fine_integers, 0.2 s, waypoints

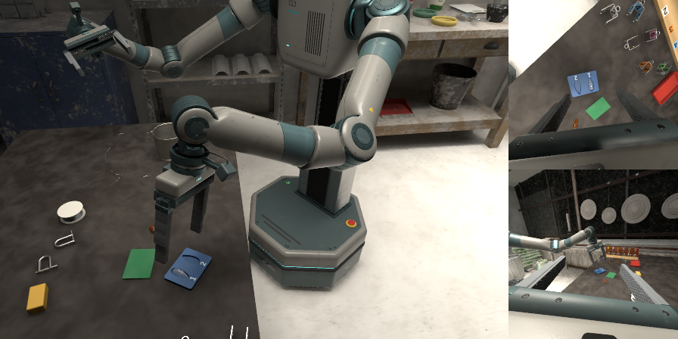R 687 -222 308, 14 99 -7, 96 -15 -22, 128. L 802 275 98, 27 2 -96, 89 37 25, 107. Camera 1006 720 638, -54 -58 -61, -74 67 0
68745,-22222,30849,-14545,-10021,-11127,12800,80178,27470,9844,16406,24182,2500,10737

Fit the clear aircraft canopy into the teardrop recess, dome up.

68734,-22202,30846,-14554,-10029,-11135,12800,77470,27342,13157,15417,22768,3904,12800
